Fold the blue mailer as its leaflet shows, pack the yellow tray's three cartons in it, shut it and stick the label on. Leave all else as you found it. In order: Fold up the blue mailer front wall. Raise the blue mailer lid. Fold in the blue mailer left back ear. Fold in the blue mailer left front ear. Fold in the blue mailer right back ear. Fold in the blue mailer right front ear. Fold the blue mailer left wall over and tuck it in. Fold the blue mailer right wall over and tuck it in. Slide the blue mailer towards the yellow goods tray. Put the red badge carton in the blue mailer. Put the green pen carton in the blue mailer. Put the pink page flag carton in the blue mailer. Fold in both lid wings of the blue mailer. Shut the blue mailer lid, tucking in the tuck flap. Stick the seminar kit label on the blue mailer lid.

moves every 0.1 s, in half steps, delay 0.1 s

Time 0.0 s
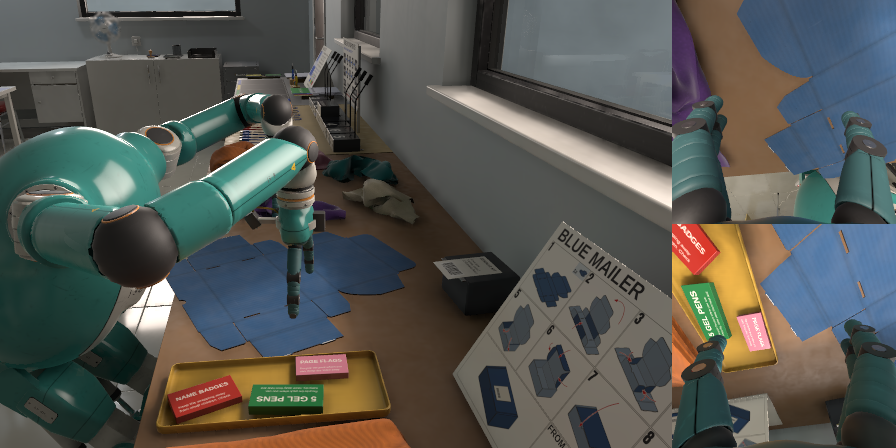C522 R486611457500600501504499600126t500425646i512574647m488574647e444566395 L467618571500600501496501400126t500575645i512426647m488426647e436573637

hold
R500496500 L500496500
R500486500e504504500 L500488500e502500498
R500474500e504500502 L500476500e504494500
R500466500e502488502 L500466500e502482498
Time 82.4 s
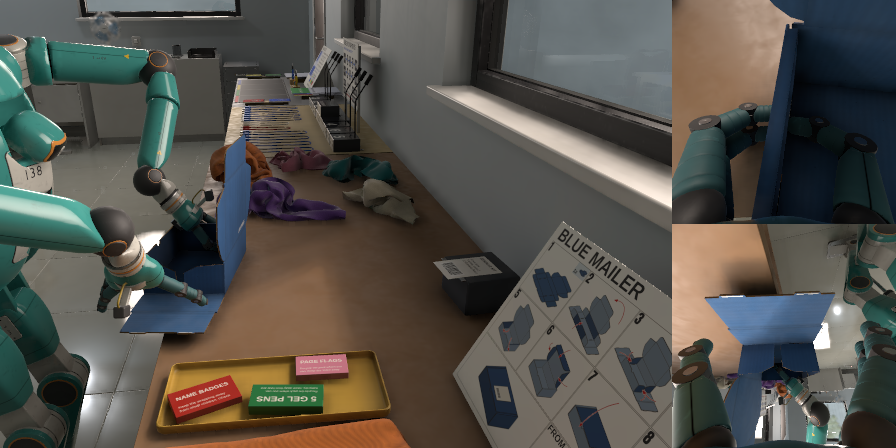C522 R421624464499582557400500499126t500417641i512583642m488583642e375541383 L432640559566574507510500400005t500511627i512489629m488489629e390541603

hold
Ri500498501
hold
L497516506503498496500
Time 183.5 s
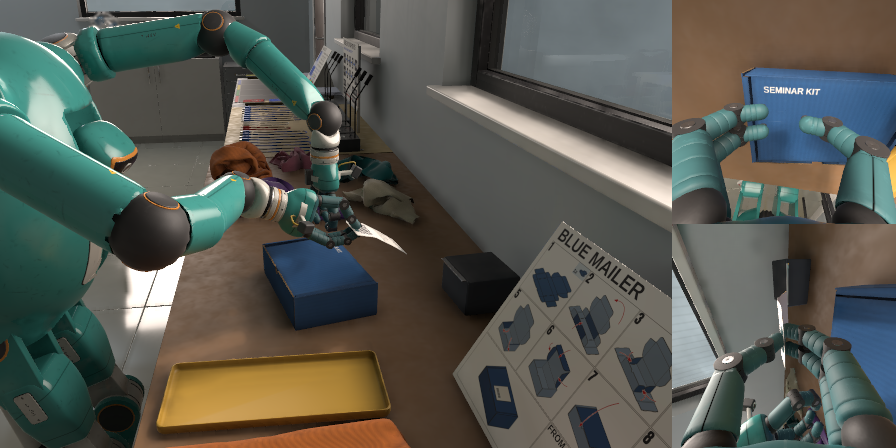C522 R506601491587541528461591488000t500493645i512505645m488505646e445565401 L495615529500600500535500406030t500524629i512477631m488477630e439517557

R418520501497494507500
R424526555497496507500
R438530581497500507500
R466536552
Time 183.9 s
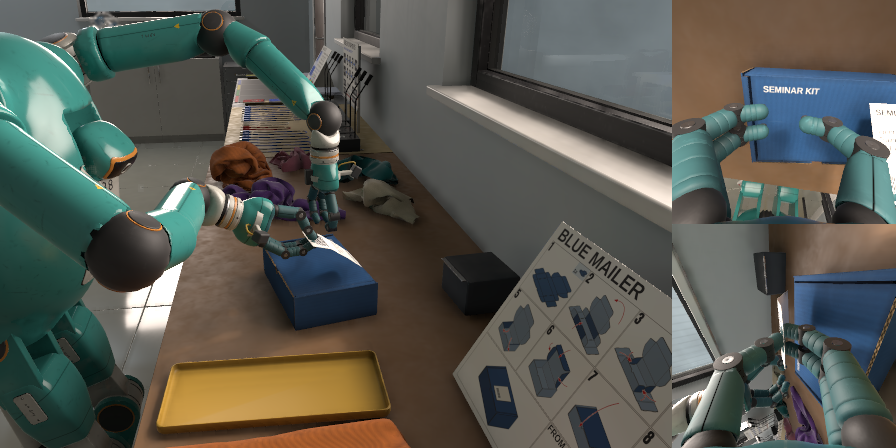C522 R486605492583546531457589484000t500493645i512505645m488505646e442570399 L495615529500600500535500406030t500524629i512477631m488477630e439517557

R493536514
R500532498
R500520498
R500508500
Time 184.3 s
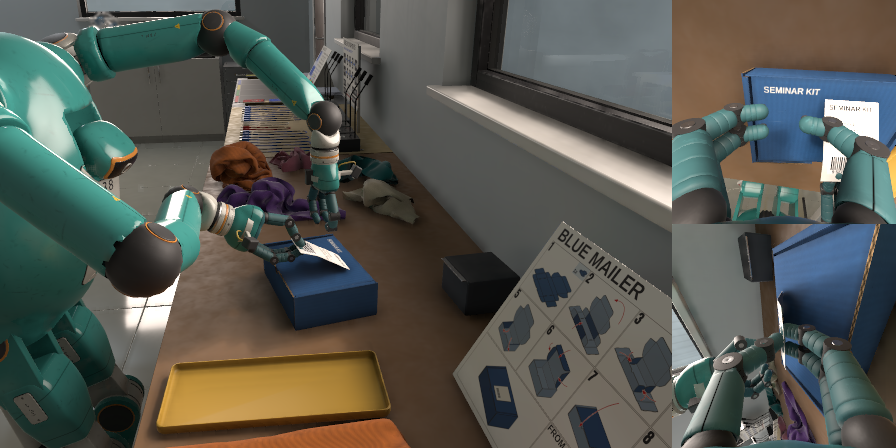C522 R482613498583547530456588484000t500493645i512505645m488505646e441576407 L495615529500600500535500406030t500524629i512477631m488477630e439517557

hold
hold
hold
R500504502 L510502449
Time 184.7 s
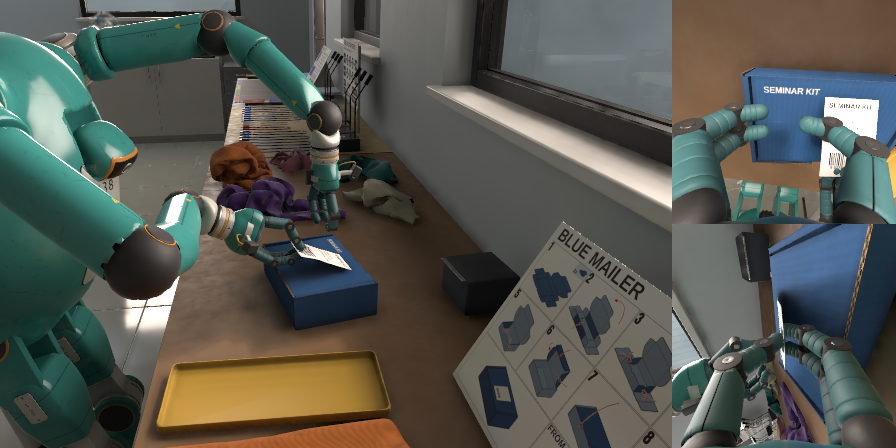C522 R482614498583547530456588484000t500493645i512505645m488505646e441577406 L495615529500600500535500406030t500524629i512477631m488477630e439517557

R499506506 L521508399
R498510502 L526528392
R498512498 L525546415
R498508500 L515546454
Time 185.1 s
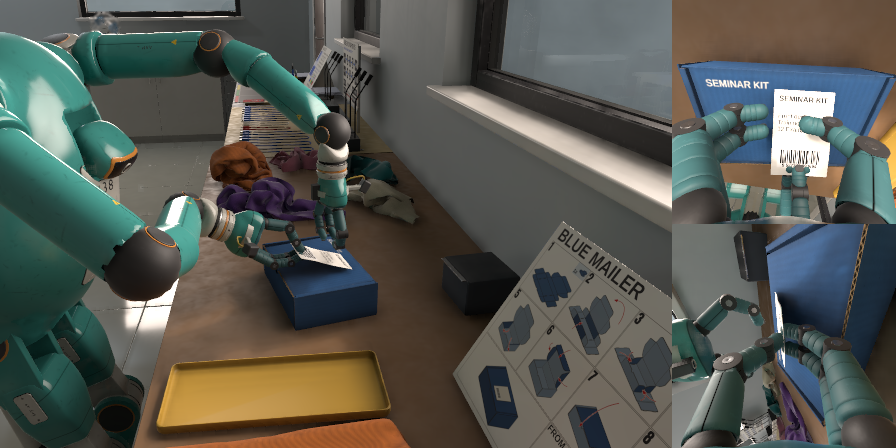C522 R482616499583547530455588484000t500493645i512505645m488505646e440578407 L501620508500600500535500406030t500524629i512477631m488477630e440532539

L505536487
L502530502
L500530500
L500520500
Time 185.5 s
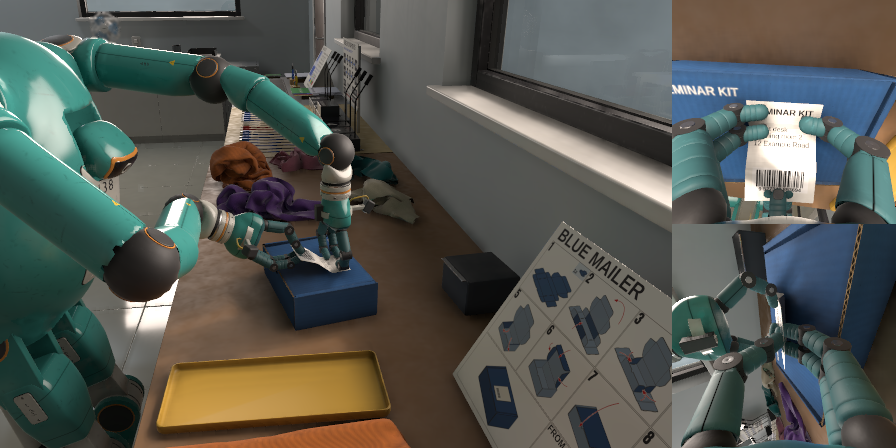C522 R482616499583547530456588484000t500493645i512505646m488505646e440578407 L502626507500600500535500406029t500524629i512477630m488477630e439538536

Lt500501501
Li500500502m500500502
Lt500501502
Li500500503
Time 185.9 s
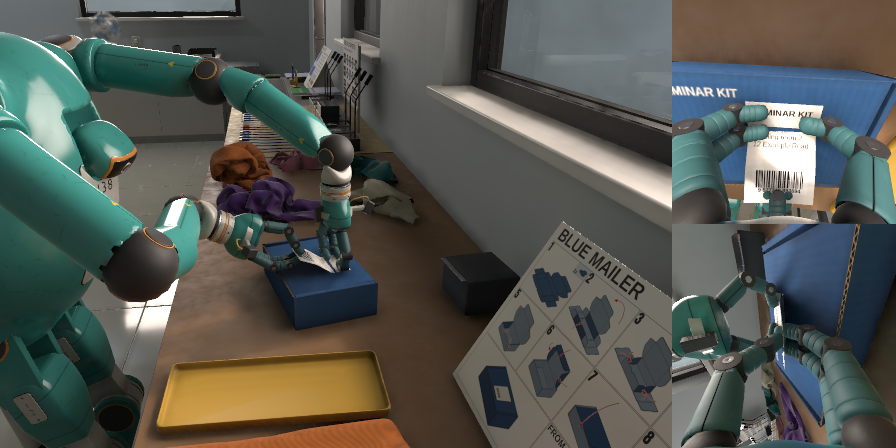C522 R481617499583547530455588484000t500493645i512505646m488505646e440578407 L502626507501600500535500406029t500524628i512477629m488477629e439539535

Lt500501503m500500503
Rt500514493i500489495m500489495 Li500500504
Rt500505498i500496499m500496499 Lm500499503
Rt500499500i500501500m500501500 Lt500502503
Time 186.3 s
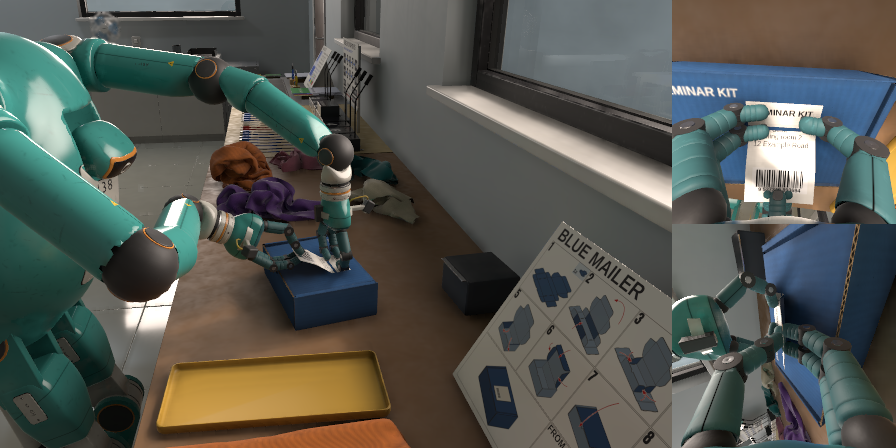C522 R481617499583547530455588484000t500493645i512505646m488505646e440578407 L502626507501600500535500406029t500523629i512477630m488477630e439539535

Rt500498500i500502500m500502500 Li500499503
Rt500497500i500504500m500503500
Rt500496500i500505500m500504500 Li500499503
Rt500494500i500509500m500508500
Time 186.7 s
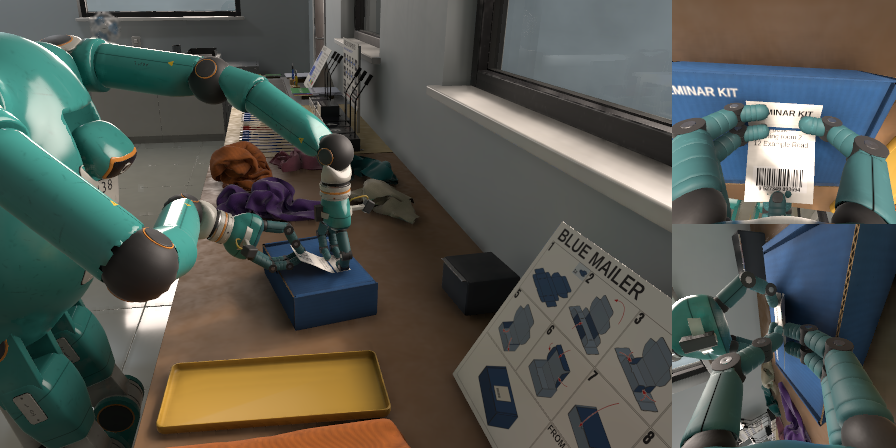C522 R481617499583547530456588484003t500489645i512508646m488509646e440578407 L502626507501600501535500406029t500523629i512477630m488477630e439539535

Ri500510500m500509500 Li500499504
Ri500509500m500508500 Li500498504
Rt500498500m500505500 Lm500498503
Lt500503503
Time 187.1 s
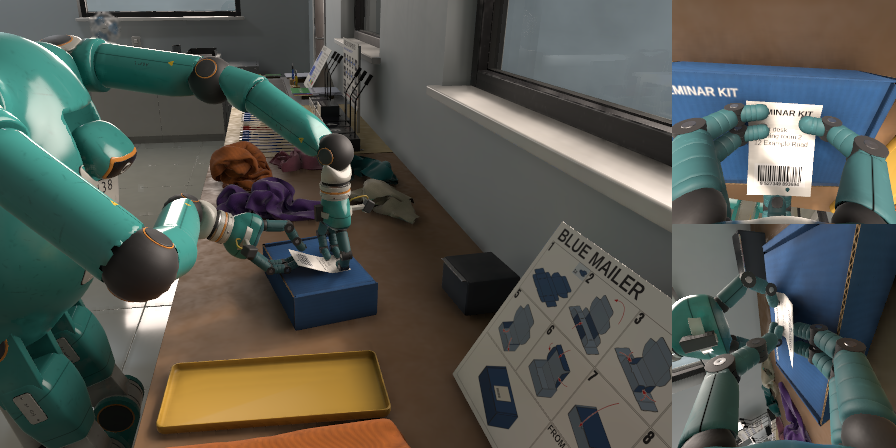C522 R481617499583547530456588484016t500484645i512517646m488518646e440578407 L502626507501600501535500406029t500523629i512477630m488478630e439538535

Ri500502501m500499500 Lt500503502
Ri500500501m500497500
Ri500499501m500496500
R504500499498500502500m500496500 Li500497504m500497502
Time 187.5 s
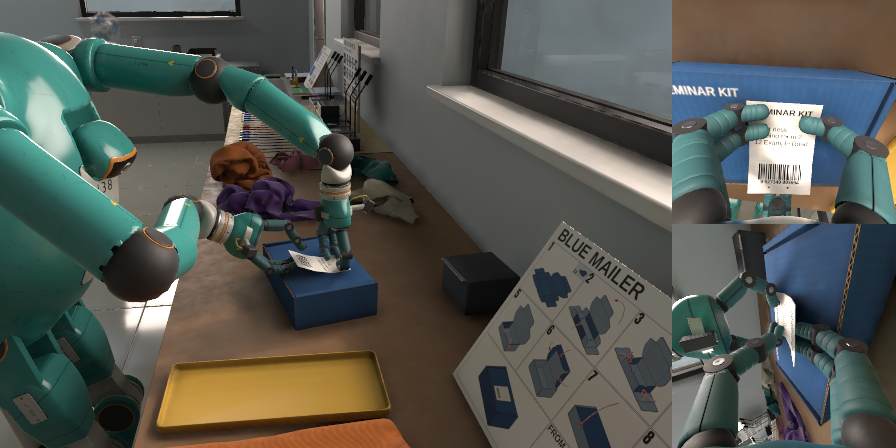C522 R481616499583547530456588484018t500484645i512519647m488518647e440578407 L502626507501600501535500406029t500524630i512478630m488478631e439538535

R506500501495500515500i500499500m500496500 Lt500503502
R508500500490500529500i500499500
R506500501487500534500
R504500501487500535500i500499500 Li500496504
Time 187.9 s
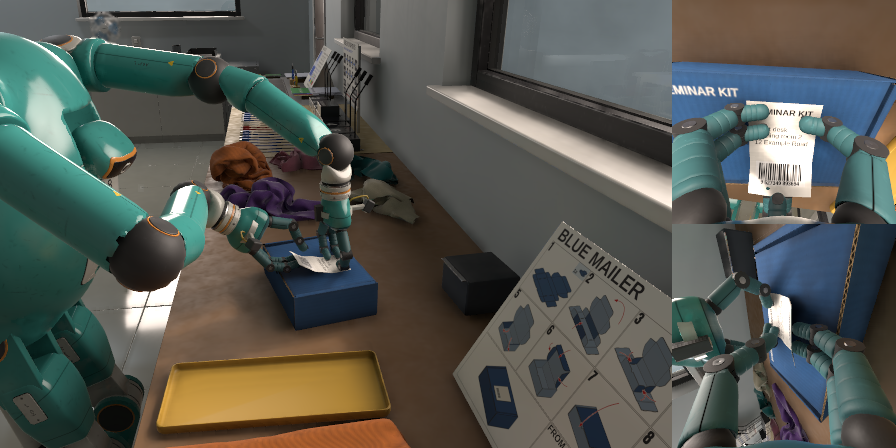C522 R482617499575560528444580479015t500483645i512517647m488515647e442575408 L502626507501600501535500406029t500524630i512478630m488478631e439538535

R500498500489500535500i500499500 Lm500496502
R496498499489500533500i500499500 Lt500504502
R489498496488500531500
R482496494489498527500m500502499
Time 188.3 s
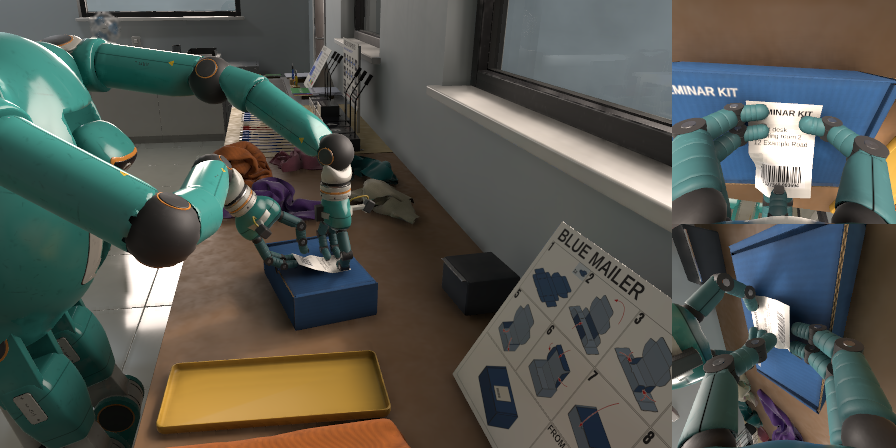C522 R481617499558579521426561473014t500483645i512516647m488512647e447568411 L502626507501600501535500406029t500524629i512477630m488477631e439538535

R473494489495498515500m500504499 Li500496504
R469494488m500506499
R480496492m500507500 L498520502
R499498496m500502501 Lt500502502m500498502
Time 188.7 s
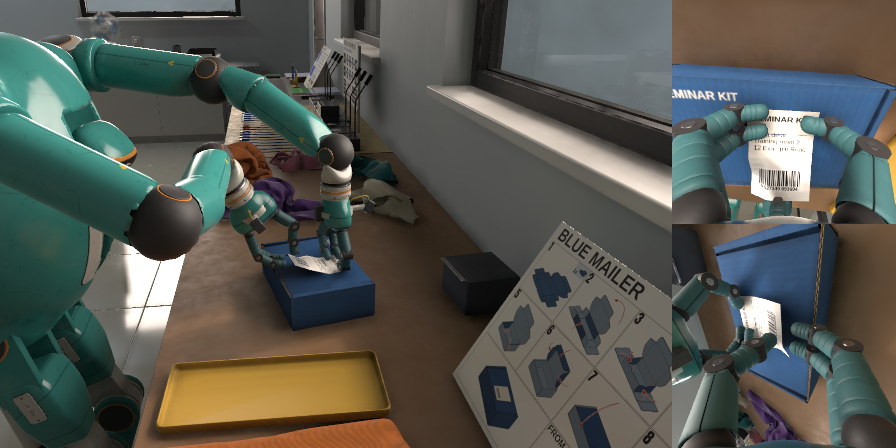C522 R476615496550584519421554471015t500483645i512516647m488515646e448565410 L502626507501600501535500406031t500525630i512477630m488476631e439539535

hold
Lt500501502
Li500495504
Lm500499502
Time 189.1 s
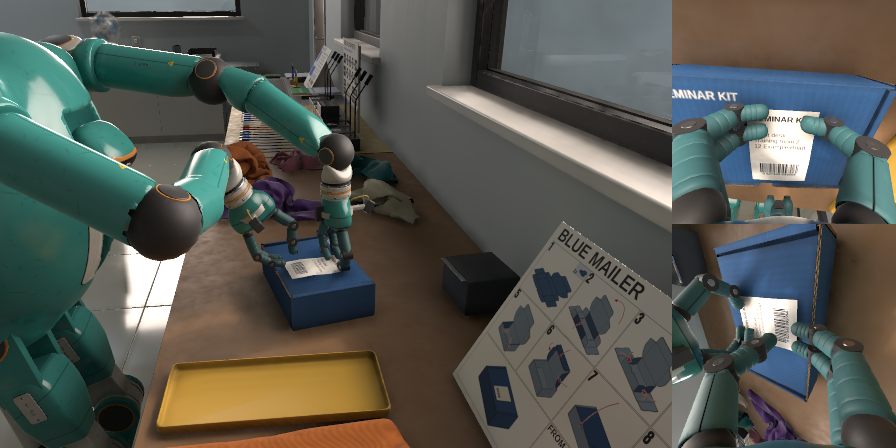C522 R476615496550585519421553471015t500483645i512516647m488516647e448565410 L502626506501600501535500406031t500525630i512477631m488476631e439539535

R504504499 Lt500501502
hold
R504504501
Lt500500502
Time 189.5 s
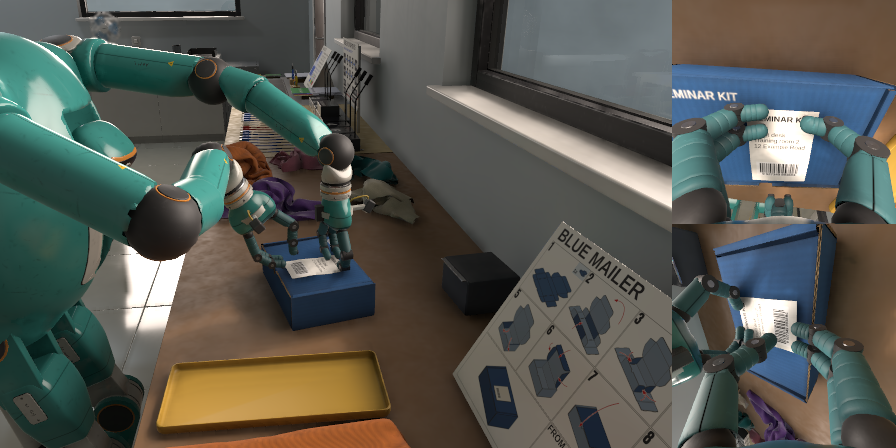C522 R476616496550585519421553471015t500483645i512516647m488516647e448565410 L502626506501600500535500406031t500525630i512477631m488476631e439539535

Lm500500501
Lt500500501
R501494475
R502484432
R512476403 L495510503m500501501
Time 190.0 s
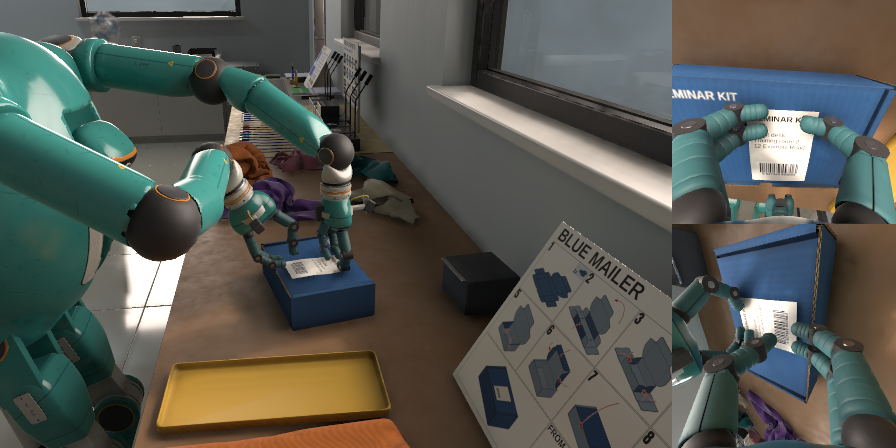C522 R476615492550584519421554471015t500483645i512516647m488516647e447563403 L502626506501600500535500406031t500525630i512477631m488476631e439539535

R525472398498500502500 L494492501i500495503
R535470407 L476486493
R540468410 L447490483t500499499i500497501m500500499
R539472416 L439508480i500503498
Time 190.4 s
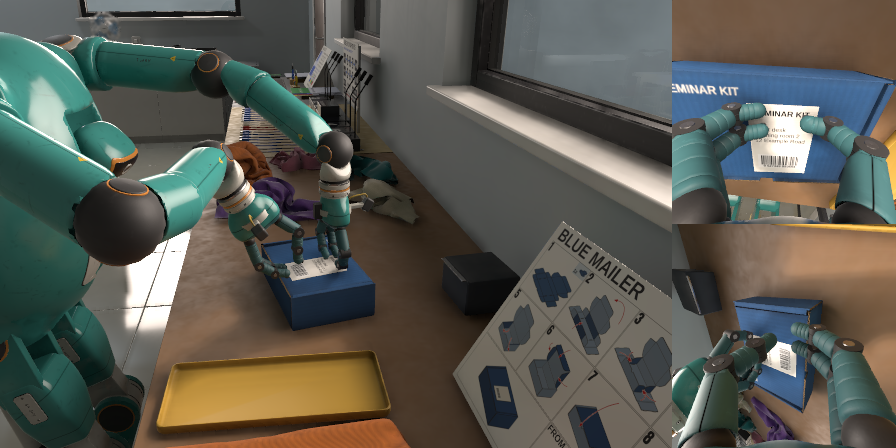C522 R481609473550585518420553470015t500483645i512516647m488516647e442555388 L500624506500600500535500406033t500525631i512473633m488477632e440534537

R536478429 L465528489i500504497m500500499
R529486453 L491534498
R516494478
L496510501m500501500e499502494
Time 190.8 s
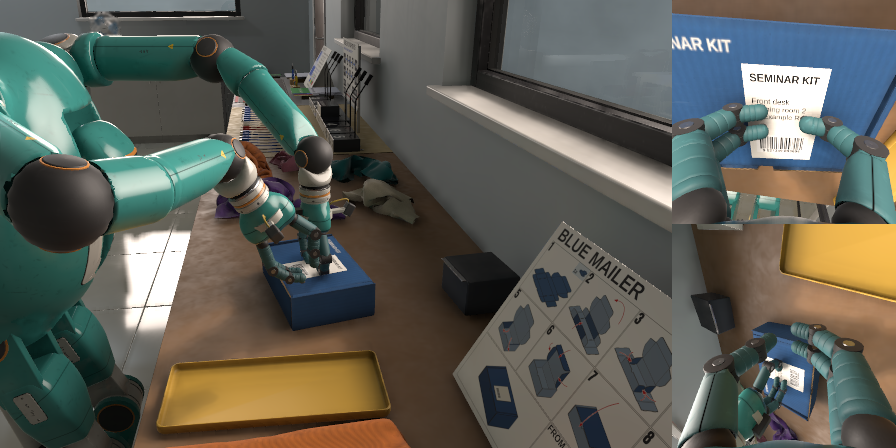C522 R489603457550585519421553470015t500483645i512516647m488516647e435545376 L492626503501600500535500406030t500524629i512477629m488477630e440529539

L496492499t500498499i500502500m500503500
L480482492t500496499i500503500m500504500
L453488483t500501501i500500501m500499501
L445508481t500502501
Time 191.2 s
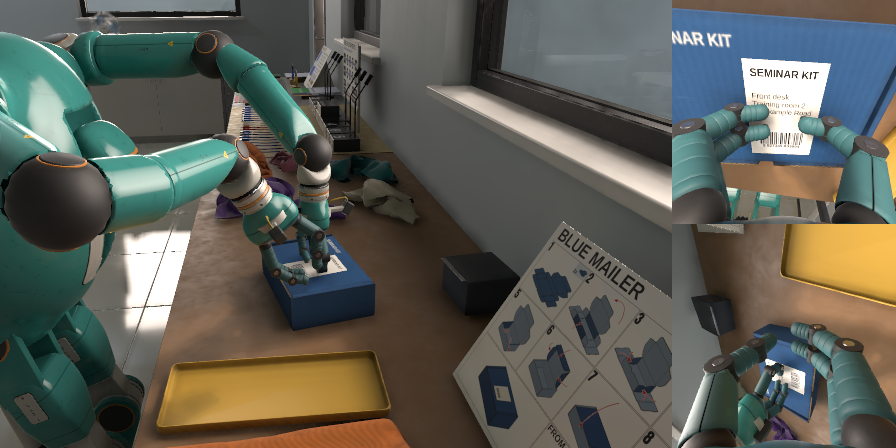C522 R490603457549585518420553470015t500483645i512516647m488516647e435545376 L489624502501600500535500406025t500521628i512479630m488480630e439522539

L469528490
L491532498
L500520500
Lt500501501
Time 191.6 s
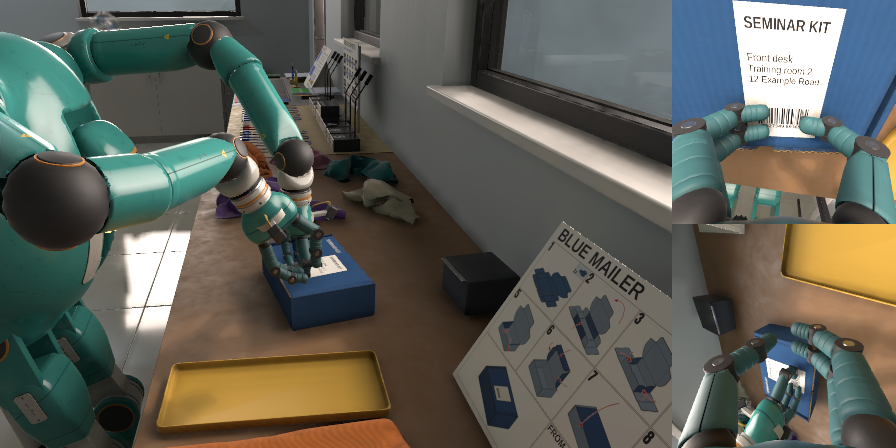C522 R489603457550585518421553470015t500483645i512516647m488516647e435545376 L483627500501600500535500406029t500524628i512478629m488478629e439522538

Li500498502
Lt500501502i500498503m500499502
hold
Lt500501503m500499503
Li500498504
Lm500498503
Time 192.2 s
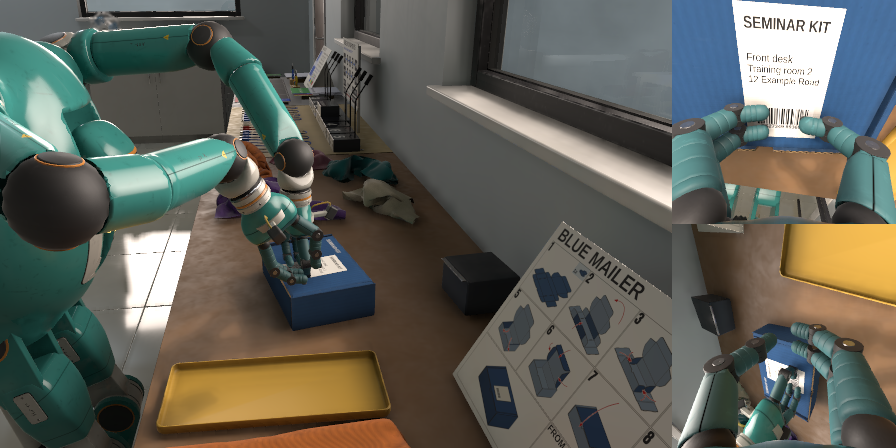C522 R489603457549585518420553470015t500483645i512516647m488516647e435546376 L483627499501600500535500406029t500523629i512478629m488477630e439522538

Lt500502503i500497504
R504500499
Lm500498503
Li500497504
Lt500503503
L498516502
L498484509i500496504
L494448520m500497503
L492428551t500501500i500499501m500499500
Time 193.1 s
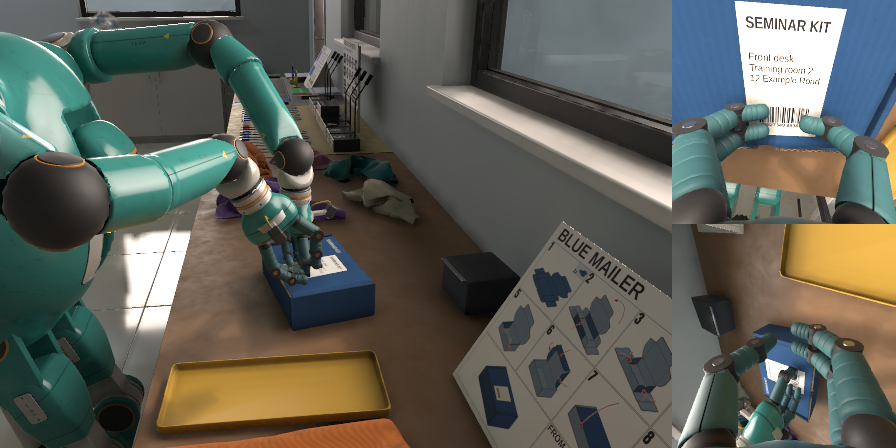C522 R490604457549585518420553470015t500483645i512516647m488516647e435546376 L482624501500600500535500406032t500525632i512475633m488476632e439517540

L483438583t500499498i500502498m500501498
L480460598i500502497e483442573
L484474597e481460576
L486480599t500499499i500501499e482478588
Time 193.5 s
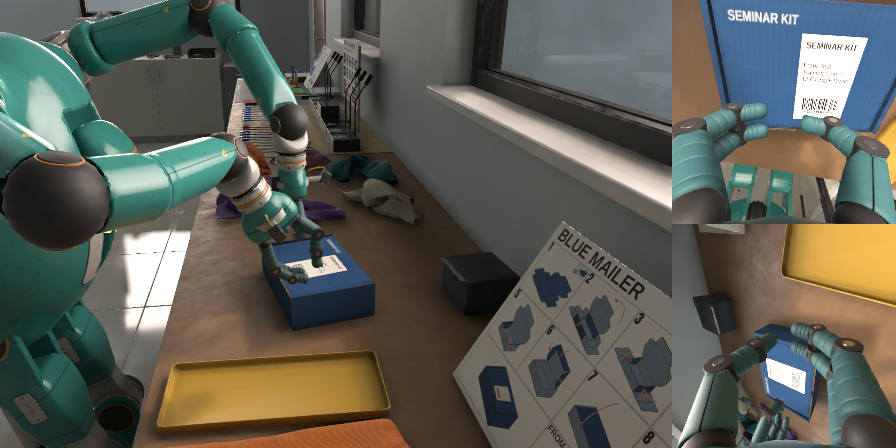C522 R490603457550585518420553470015t500483645i512516647m488516647e435545376 L479611518501600499535499406031t500525630i512477631m488477631e435503557

L487484601e479490592
L486492589e479502584
L490496570e480502561
L494502540e490502531
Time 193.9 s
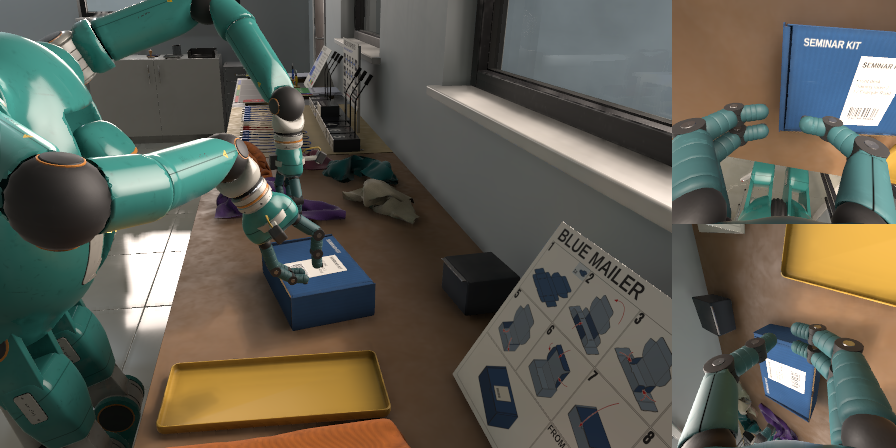C522 R490603457550585518420553470015t500483645i512516647m488516647e435545376 L476608537501600499535499406030t500524629i512477631m488477631e431502572

Le498502509
L500502500
R500500500
hold
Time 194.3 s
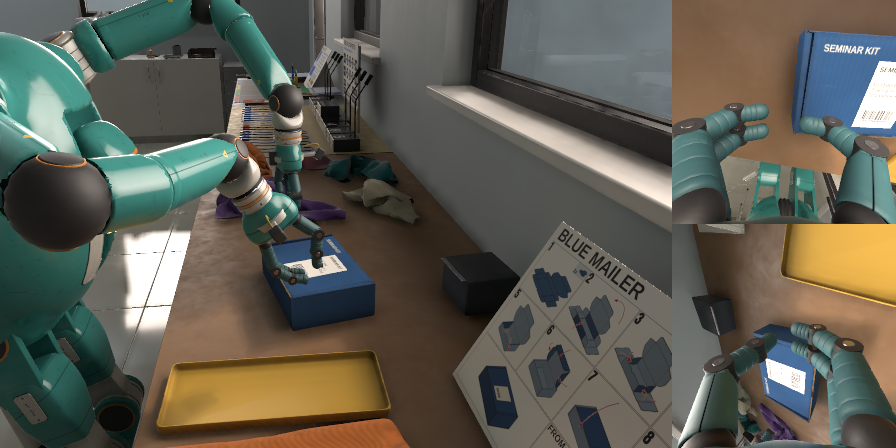C522 R490603457550585518420553470015t500483645i512516647m488516647e435545376 L475608542500600500535499406030t500524629i512477631m488477631e430502576

hold
hold
hold
hold
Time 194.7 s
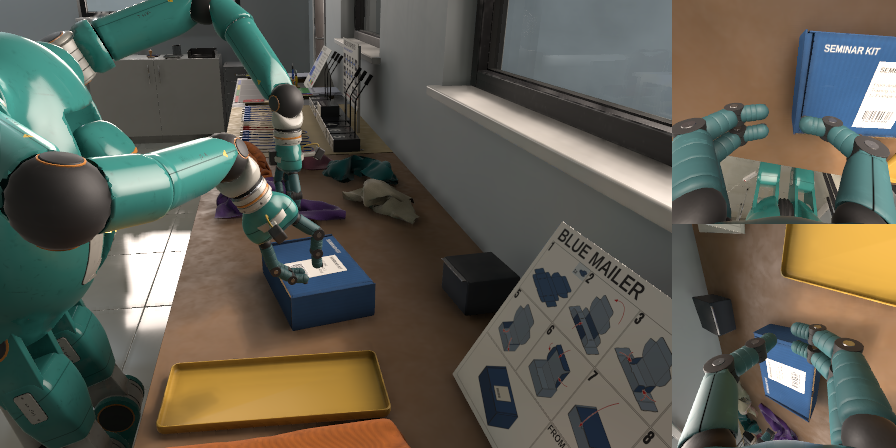C522 R490603457550585518420553470015t500483645i512516647m488516647e435545376 L475608542500600500535500406030t500524629i512477631m488477631e430502576

hold
hold
hold
hold
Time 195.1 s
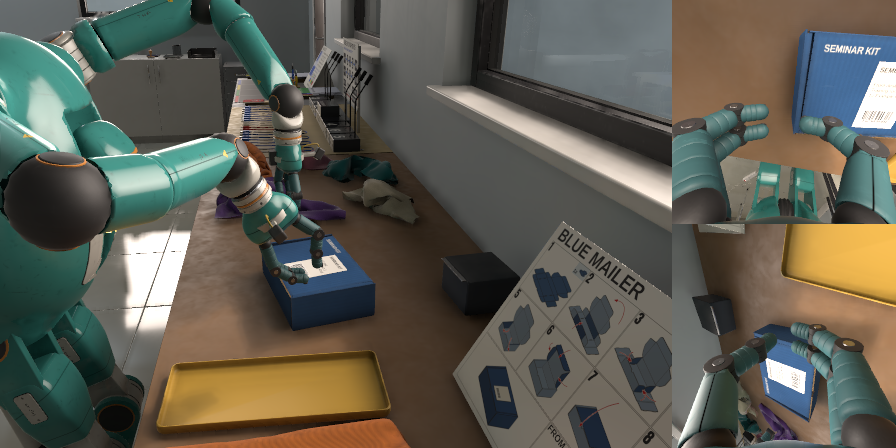C522 R490603457550585518420553470015t500483645i512516647m488516647e435545376 L475608542500600500535500406030t500524629i512477631m488477631e430502576

done
